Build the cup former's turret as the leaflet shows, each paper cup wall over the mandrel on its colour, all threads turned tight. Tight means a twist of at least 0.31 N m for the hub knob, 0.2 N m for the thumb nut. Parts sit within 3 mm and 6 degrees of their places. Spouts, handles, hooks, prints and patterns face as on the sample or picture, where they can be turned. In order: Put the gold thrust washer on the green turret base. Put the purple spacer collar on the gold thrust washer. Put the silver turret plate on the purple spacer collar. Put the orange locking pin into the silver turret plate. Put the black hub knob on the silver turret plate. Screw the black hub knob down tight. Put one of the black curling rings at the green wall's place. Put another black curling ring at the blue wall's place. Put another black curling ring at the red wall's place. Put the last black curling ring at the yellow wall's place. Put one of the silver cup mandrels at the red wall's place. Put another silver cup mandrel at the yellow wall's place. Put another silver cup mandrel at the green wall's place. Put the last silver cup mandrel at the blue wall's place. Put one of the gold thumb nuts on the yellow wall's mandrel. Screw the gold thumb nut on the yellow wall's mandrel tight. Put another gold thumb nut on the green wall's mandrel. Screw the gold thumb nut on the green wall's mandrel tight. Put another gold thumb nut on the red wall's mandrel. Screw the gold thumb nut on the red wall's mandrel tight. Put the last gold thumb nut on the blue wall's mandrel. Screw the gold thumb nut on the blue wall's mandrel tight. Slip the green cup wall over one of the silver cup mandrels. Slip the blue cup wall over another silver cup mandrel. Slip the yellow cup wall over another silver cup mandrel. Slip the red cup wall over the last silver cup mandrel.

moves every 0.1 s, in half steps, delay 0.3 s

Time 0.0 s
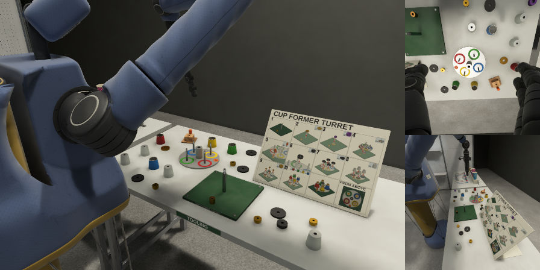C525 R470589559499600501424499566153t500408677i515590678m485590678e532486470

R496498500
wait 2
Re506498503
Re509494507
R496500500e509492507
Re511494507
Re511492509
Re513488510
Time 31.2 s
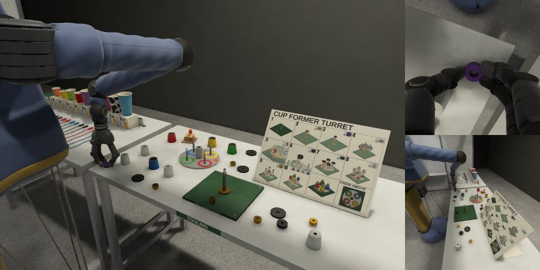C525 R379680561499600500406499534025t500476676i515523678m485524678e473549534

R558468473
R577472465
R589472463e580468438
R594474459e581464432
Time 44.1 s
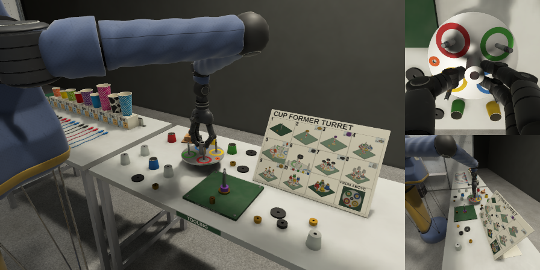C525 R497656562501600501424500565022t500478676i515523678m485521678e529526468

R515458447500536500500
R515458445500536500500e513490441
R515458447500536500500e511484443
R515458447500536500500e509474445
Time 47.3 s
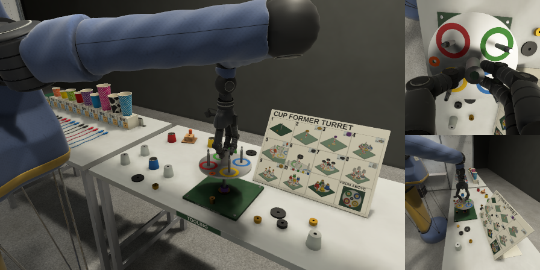C525 R518637501500600500557499582022t500478676i515522678m485521678e537517401

R496514500
R496518501
R496528500
R498536500
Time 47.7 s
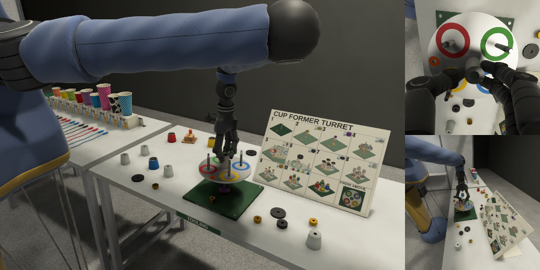C525 R518641501500600502555498583022t500478676i515522678m485521678e537519400

R498544500e503514510
R498546500
R496536500i500476490
R496526500
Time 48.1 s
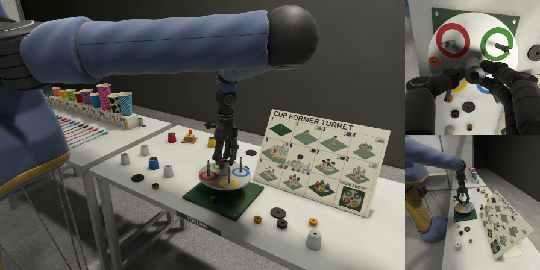C525 R518649501500600502555499583022t500478676i515522678m485521678e537522402

R498510500
R498498500
hold
hold
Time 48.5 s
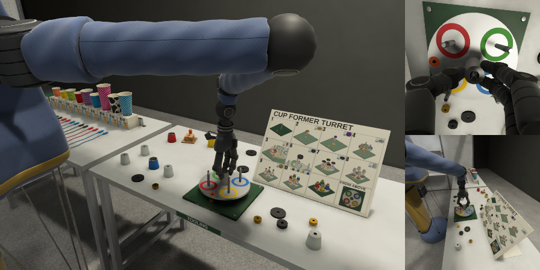C525 R518660501500600502555499583022t500478676i515522678m485521678e538526405

R498498500t500516494i500488496m500488496
Rt500500501i500499500m500499500
Rt500499500i500501500m500501500
Rt500498500i500503500m500503500
Rt500497499i500504500m500504500
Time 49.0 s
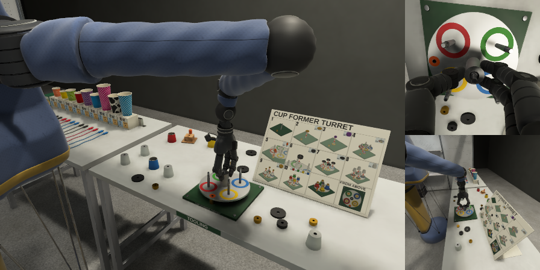C525 R518661501500600502555498583022t500477676i515522678m485521678e538526405

Ri500504500m500504500
R496498500
Rt500499500m500502500
Rt500499500
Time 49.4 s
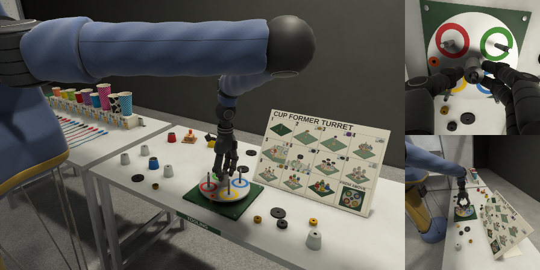C525 R518661501500600502555498583030t500473676i515526678m485525678e538527406

Rm500501500
Rt500499501
hold
R498490500
R498478500t500499500
R496462503500498500500
R493446511500496500500e498480502
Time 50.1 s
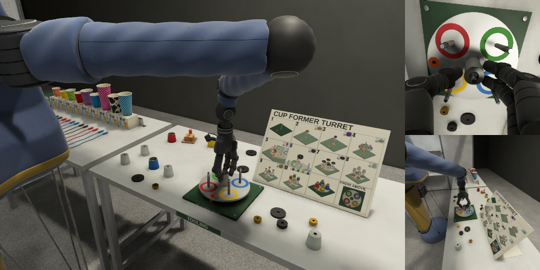C525 R518661501500600502555498583034t500471677i515528678m485527678e538527406

R488442531500490500500e501472524
R481446552498484500500
R477462574498476500500
R470486591498470498500
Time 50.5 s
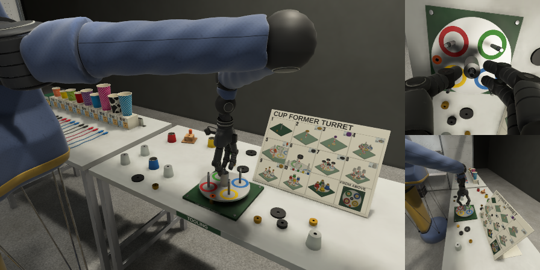C525 R517653503500600503553498584035t500470677i515528678m485528678e538524405

R469496599500468498500e497492604
R467500603500468500500e492490610
R469502601500468500500e486492611
R467504601500466500500
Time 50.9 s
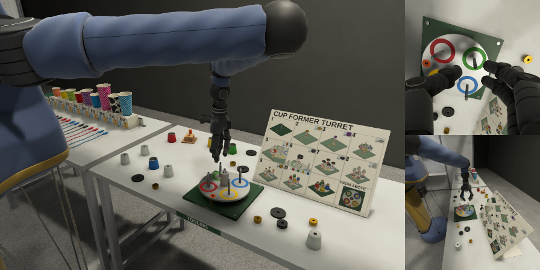C525 R513647519500600501537499593035t500470677i515528678m485528678e538519420

R467504601500466498500
R467502601502466498500
R467504603502466500500e471502601
R467504603500466500500e467498601
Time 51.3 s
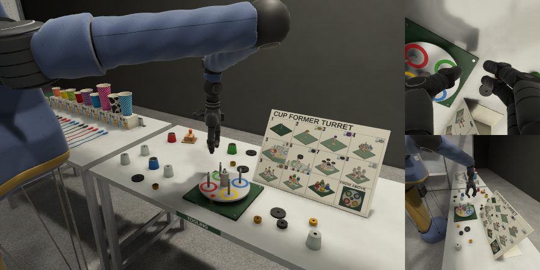C525 R506649541500600501513500599035t500470677i515528678m485528678e535517444

R469504603500468498500e461502604
R467504601502468498500e460506596
R467504601502468498500e456508593
R467504601500466500500e450510596
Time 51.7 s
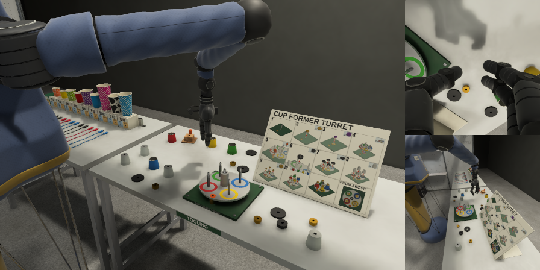C525 R500650563500600500488500599035t500470677i515528678m485528678e529517467

R467502603500466500500e443508598
R469504603502466498500e440506593
R467504603502466498500
R467504601502468498500
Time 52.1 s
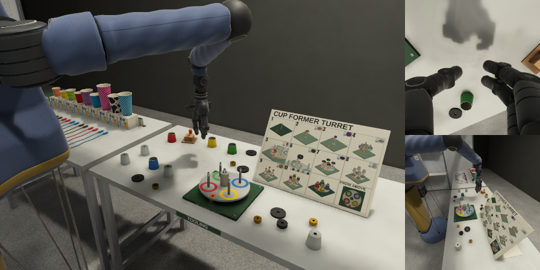C525 R494652585499600500464500593035t500470677i515528678m485528678e518517488

R467504601502468498500
R469504599500468500500
R469504599500466500500e408518591
R467506601502468498500e402520589
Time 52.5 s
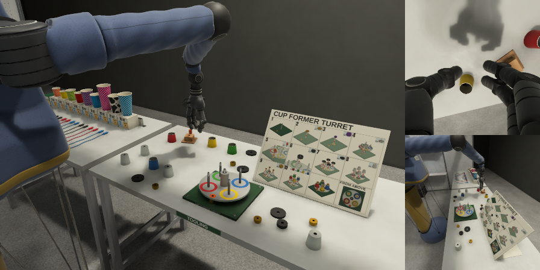C525 R488653608500600500442500582035t500470677i515528678m485528678e505519508

R470508591502470498500
R475514573502476498500
R484516550502484498500e440550547
R490514529502490498500e459548525
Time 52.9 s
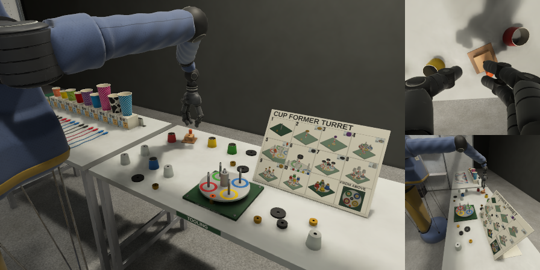C525 R481655629499600499424500565035t500470677i515528678m485528678e486522527

R495510509e480536516
R496504501
hold
hold
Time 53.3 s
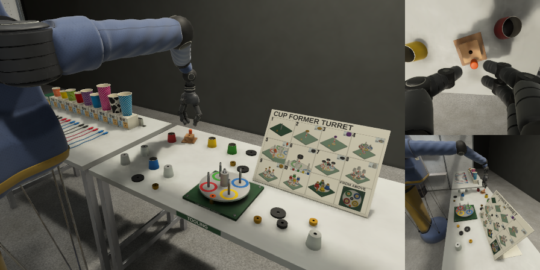C525 R479659639499600499417500556035t500470677i515528678m485528678e473529536

hold
hold
R498498498
R500498496
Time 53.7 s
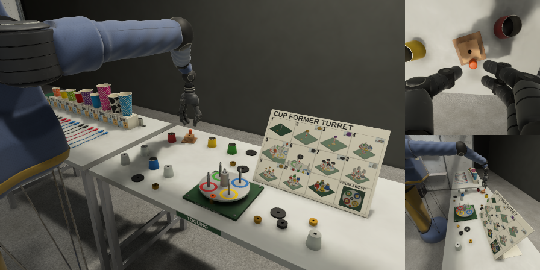C525 R478659639500600500417500556035t500470677i515528678m485528678e473530537

hold
hold
hold
R496502500t500505500i500495500m500495500
R496508500
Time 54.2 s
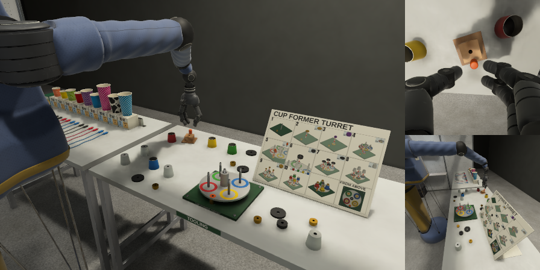C525 R479659639500600500417500556035t500470677i515528678m485528678e473530536

R496516498t500505500i500495500m500495500
R496520498t500503499i500498499m500498499
R496524498t500506499i500495499m500496499
R498524498t500502499i500498499m500498499
